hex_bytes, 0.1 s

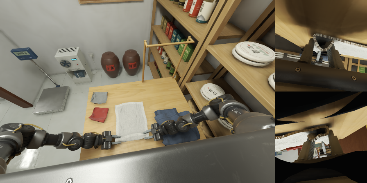R 60 803 171, -78 62 -12, 15 0 -99, 30. L -136 803 141, 78 62 12, -15 0 99, 30. Base. Head -9 54. Camera 1623, 0 81 58, 100 0 0

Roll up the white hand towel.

800800800800800800CC7800800800800800800CDC800800800800800
